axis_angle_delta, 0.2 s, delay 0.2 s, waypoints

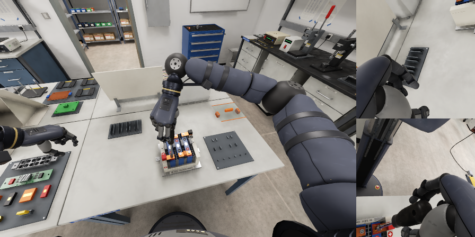R 399 11 305, -1 0 -100, -90 43 0, 39, tips 15 20 125, 24 73 125, 6 73 125, -10 40 66, -21 39 59. L 390 401 243, 0 0 -100, -82 57 0, 19, tips 15 -23 125, 16 -70 125, 6 -43 74, -10 -40 66, -21 -39 59. Base. Camera 129 -4 674, 67 -4 -74, -5 -100 0

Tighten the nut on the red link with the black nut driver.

right position: 0.0 0.0 0.0; gripper: 1.4; thumb: 0.0 0.6 0.0; index: 0.0 -0.9 0.0; middle: 0.0 -0.9 0.0; ring: 0.0 0.0 0.0; little: 0.0 0.0 -0.1
left position: 0.0 -0.1 0.0; gripper: 1.9; thumb: 0.0 0.0 0.0; index: 0.0 0.0 0.0; middle: 0.0 -0.1 0.0; ring: 0.0 0.0 0.0; little: 0.0 0.0 0.0
base: 0.0 0.0 0.0
